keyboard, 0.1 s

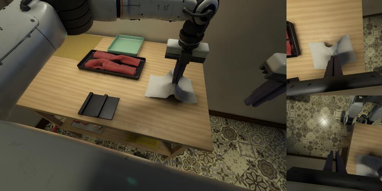R 375 320 203, 0 100 0, -97 0 24, 11. L 142 354 337, 0 100 0, 97 0 -23, 2. Base. Head 14 54. Camera 423, 0 81 58, 100 0 0

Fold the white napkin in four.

L> r7 x2
